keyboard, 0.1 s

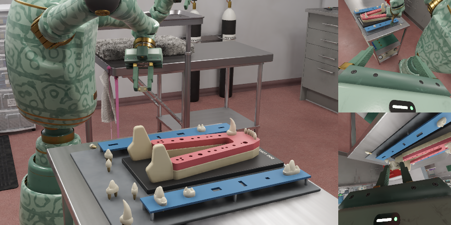R -77 371 1325, -1 71 -70, 100 -5 -6, 29. L 7 189 1805, -21 54 -81, -95 8 30, 110. Base. Camera 531, 0 32 95, 100 -1 0

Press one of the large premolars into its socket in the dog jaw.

R> r2 s1 x28
